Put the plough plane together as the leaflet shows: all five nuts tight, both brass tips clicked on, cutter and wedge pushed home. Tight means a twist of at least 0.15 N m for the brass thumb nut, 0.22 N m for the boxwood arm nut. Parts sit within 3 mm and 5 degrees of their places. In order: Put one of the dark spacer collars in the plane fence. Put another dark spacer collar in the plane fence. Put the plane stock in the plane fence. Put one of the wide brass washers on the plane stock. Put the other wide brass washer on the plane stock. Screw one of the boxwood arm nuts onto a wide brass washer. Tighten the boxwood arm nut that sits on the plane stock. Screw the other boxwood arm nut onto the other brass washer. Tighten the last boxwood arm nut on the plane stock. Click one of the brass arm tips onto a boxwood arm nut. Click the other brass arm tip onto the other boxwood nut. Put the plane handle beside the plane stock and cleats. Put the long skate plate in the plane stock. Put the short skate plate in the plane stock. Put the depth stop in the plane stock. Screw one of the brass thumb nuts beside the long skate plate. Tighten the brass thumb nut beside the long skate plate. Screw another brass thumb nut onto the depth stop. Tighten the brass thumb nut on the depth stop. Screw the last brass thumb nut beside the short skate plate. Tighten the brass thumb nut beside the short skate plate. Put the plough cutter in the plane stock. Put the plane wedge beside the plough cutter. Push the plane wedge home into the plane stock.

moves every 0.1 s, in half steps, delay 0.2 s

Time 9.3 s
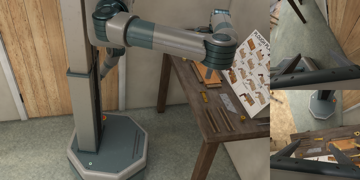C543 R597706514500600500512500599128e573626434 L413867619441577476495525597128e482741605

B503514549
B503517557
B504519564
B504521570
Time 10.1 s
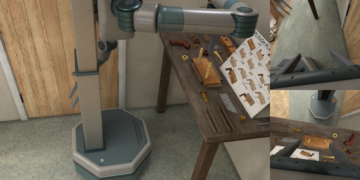C543 R605707570500600500480500598128e608626487 L397867611452577459464526590128e466741619

B504523579
B504522576
B504521572
B504520567
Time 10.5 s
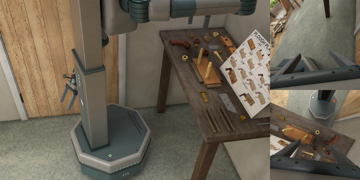C543 R598707612500600500457500590128e622626532 L387867602463577448444526578128e452741626

B504518560
B503515552
B502513544
B502510535
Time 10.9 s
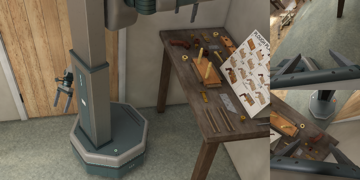C543 R585706645500600500439500580128e625626571 L381867592474577442429526565128e440741629

B502507525
B501504514
hold
hold
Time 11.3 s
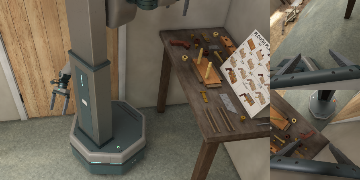C543 R575706662500600500431500572128e623626592 L378867586481577439422526557128e433741630

hold
hold
hold
hold
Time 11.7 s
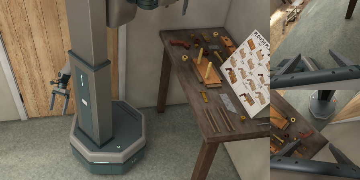C543 R575706662500600500431500572128e623626594 L378867586481577439422526557128e432741630

E488501
E464503
E431506
E399509
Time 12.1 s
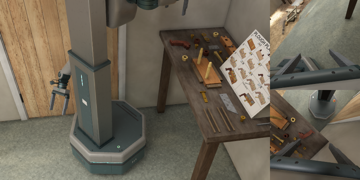C543 R575706663500600500431500572128e623626594 L378867586481577439422526557128e432741630

E374511
E358512
E354513
E362512
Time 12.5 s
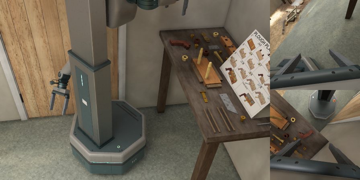C543 R575706662500600500431500572128e623626594 L378867586481577439422526557128e432741630

E382510
E412508
E447505
hold
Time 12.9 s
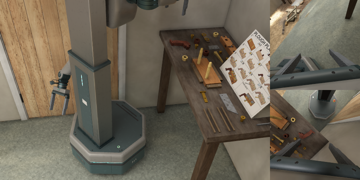C543 R575706662500600500431500572128e623626594 L378867586481577439422526557128e432741630

hold
hold
hold
hold
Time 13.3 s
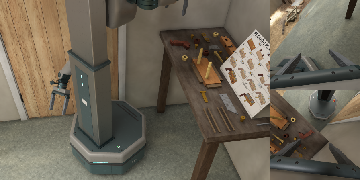C543 R575706662500600500431500572128e623626594 L378867586481577439422526557128e432741630

hold
R506504492500500500460
R518512486500500500460
R537528471500502500460
R557542457500504500464
R575556444
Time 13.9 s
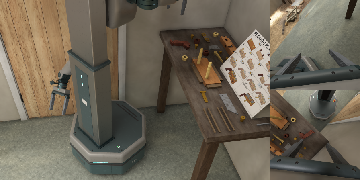C543 R576707662500600500431500572089e623627593 L378867586481577439422526557128e432741630

R584564436500504500500
R590568434
R590568434500504498500e518532410
R590568432500504498500e514530410
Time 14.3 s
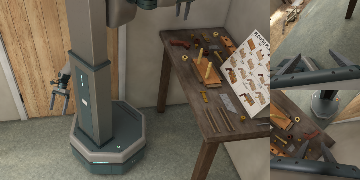C543 R587716654500600500432500573053e627632581 L378867586481577439422526557128e432741630

R590568434500504498500e510528414
R592568432500504500500e506530418
R592568432500504498500
R592568432500506498500
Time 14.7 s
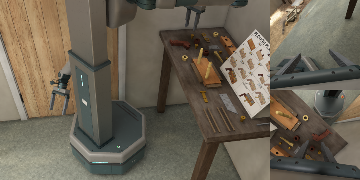C543 R602727642500600500434500575053e629638565 L378867586481577439422526557128e432741630

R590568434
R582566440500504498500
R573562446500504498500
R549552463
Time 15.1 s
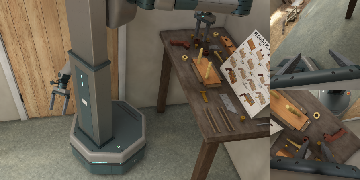C543 R618739631500600500436500576053e630643553 L378867586481577439422526557128e432741630

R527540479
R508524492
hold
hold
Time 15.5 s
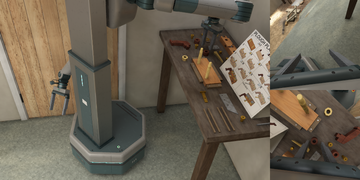C543 R628749624500600500437500578053e629647547 L378867586481577439422526557128e432741630

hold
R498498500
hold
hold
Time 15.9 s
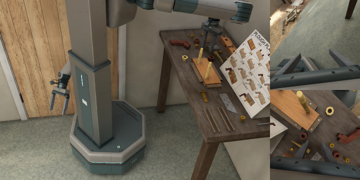C543 R628751624500600500437500578053e629648547 L378867586481577439422526557128e432741630

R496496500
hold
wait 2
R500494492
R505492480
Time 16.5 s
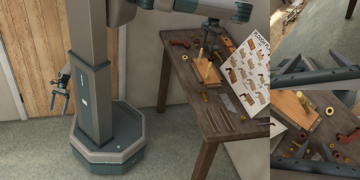C543 R628750624500600500437501578053e629648547 L378867586481577439422526557128e432741630

R513488460
R520486439
R524486427502500502500e492480434
R524490427e490482434
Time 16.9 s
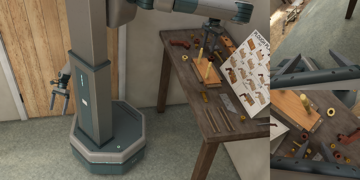C543 R629750621501600500437501578053e629647544 L378867586481577439422526557128e432741630

R517502448e493490456
R507512470e495502480
R502512488e498508494
hold
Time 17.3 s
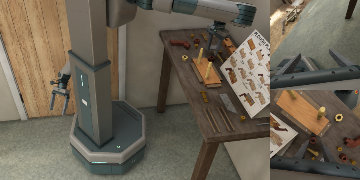C543 R633749609500600501437499578053e627645533 L378867586481577439422525557128e432742630

hold
hold
hold
hold
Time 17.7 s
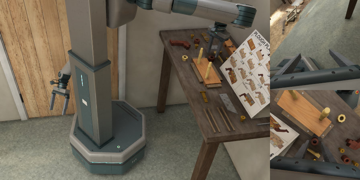C543 R634750608500600501437499578053e627645532 L378867586481577439422526557128e432742630

R498508500
R498520500498500498500
R498536500
R500544500
R500542500
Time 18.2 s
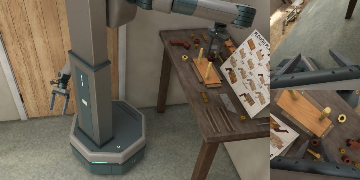C543 R634752608500600500437500578053e627646532 L378867586481577439422526557128e432742630

R498532500
R498518500
hold
hold
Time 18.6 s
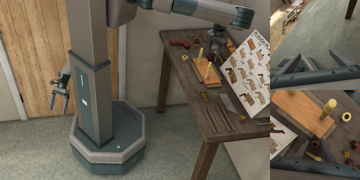C543 R634759608500600500437500578053e627649535 L378867586481577439422526557128e432742630

R498498500500500500460
R498496500500500500460
R498496500500500500464
hold
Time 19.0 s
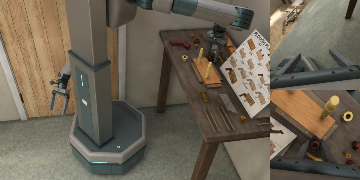C543 R634760608500600500437500578036e627650535 L378867586481577439422526557128e432742630

R496494500
R496484500
R496470500
R494446496
R488424492
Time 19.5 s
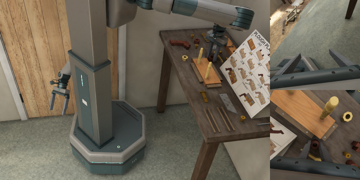C543 R634759608500600500437500578036e627650535 L378867586481577439422526557128e432742630

R476402485
R465386477e493448452
R457376473
R453372469
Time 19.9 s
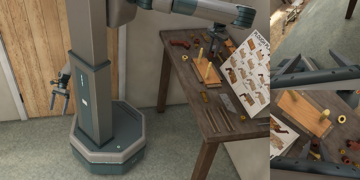C543 R632749607500600500437500578036e626645530 L378867586481577439422526557128e432741630

R443380463
R435396458
R423440448
R417482446
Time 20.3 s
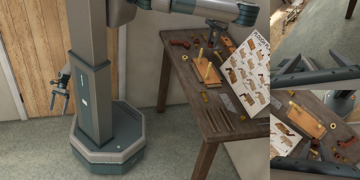C543 R625728602501600500437500578036e624637521 L378867586481577439422526557128e432742630

R431512454
R451520469
R474514485
hold
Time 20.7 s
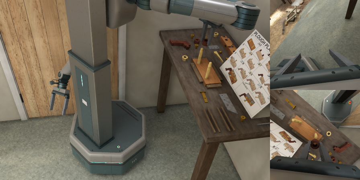C543 R613722594501600500437501578036e620636512 L378867586481577439422526557128e432742630

hold
hold
hold
hold
hold
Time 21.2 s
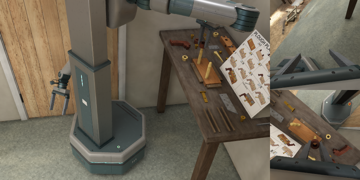C543 R610724592500600500437500578036e620637511 L378867586481577439422526557128e432742630

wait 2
R498506500
R498514500502500500500
R498524500
R498530500e502504506
R498534500
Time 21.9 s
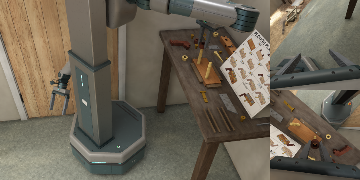C543 R610726592500600500437500578036e620637511 L378867586481577439422526557128e432742630

R498538502
R496552500
R496566500
R496584500
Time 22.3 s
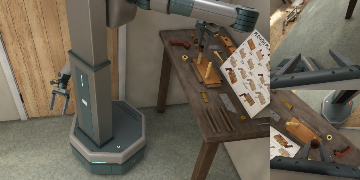C543 R610732592500600500437500578036e620638512 L378867586481577439422526557128e432742630

R498592500
R498586500
R498568500
R498548500
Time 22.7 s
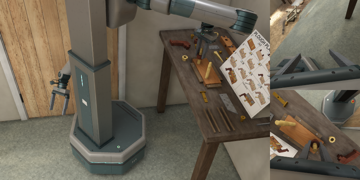C543 R610746592500600500437500578036e622643515 L378867586481577439422526557128e432742630

R498532500e504506512
R496518500e504500510
R498506500e502498504
hold
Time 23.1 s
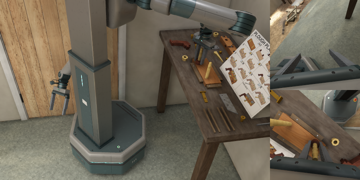C543 R610755592500600500437499578035e622647518 L378867586481577439422526557128e432742630

hold
hold
R498502500500500500514
hold
hold
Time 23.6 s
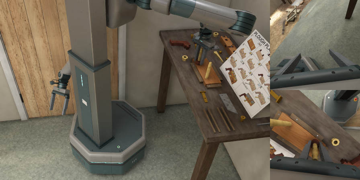C543 R610755592500600500437500578034e622647518 L378867586481577439422526557128e432741630

hold
R496494500
R496484500
R498472500
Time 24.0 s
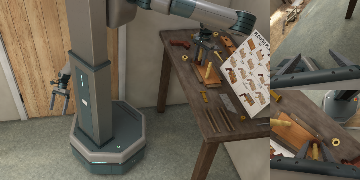C543 R610755592500600500437500578048e622647518 L378867586481577439422526557128e432742630

R500448502
R508432508
R533440529
R561462552498500500504
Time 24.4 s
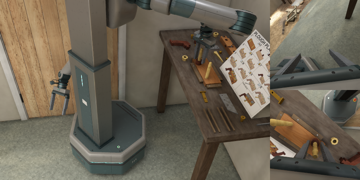C543 R610750592500600501437500578048e622646517 L378867586481577439422526557128e432741630

R582484578
R584494592e526498585
R569498604e527498601 Le502500500
R545500615e525500613
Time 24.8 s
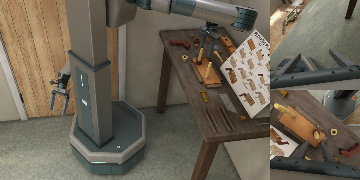C543 R620744601500600500437500578052e624643522 L378867586481577439422526557128e432741630

R515502622
R491504626
R477504627502500498500
R469506627
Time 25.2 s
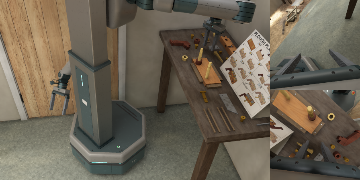C543 R628745620499600500437500578052e628644540 L378867586481577439422526557128e433742630

R465506627
R465506625
R467508617
R471512603e481516607
